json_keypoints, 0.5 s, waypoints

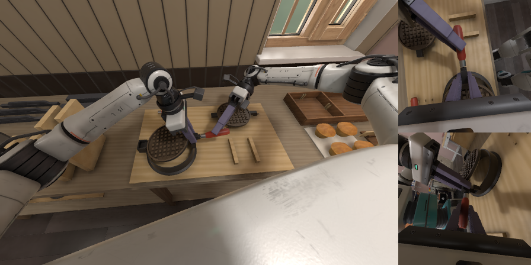R 400 -180 129, -47 75 -46, 36 -31 -88, 24. L 416 -93 111, -8 -28 -96, -97 25 1, 18. Base. Head -19 54. Camera 139 -24 534, 56 -19 -81, -32 -95 0
{"right": {"points": [455.6, -270.3, 184.8, 391.7, -173.1, 148.4, 407.4, -186.8, 110.2]}, "left": {"points": [425.3, -59.7, 226.2, 397.9, -88.1, 111.3, 434.6, -97.5, 111.1]}, "base": [0.0, 0.0, 0.000], "head": [-0.330, 0.943]}

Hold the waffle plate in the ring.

{"right": {"points": [455.0, -270.2, 185.3, 388.2, -170.4, 155.9, 409.8, -189.1, 103.6]}, "left": {"points": [425.7, -58.5, 226.9, 406.7, -90.1, 112.3, 426.1, -95.0, 112.2]}}
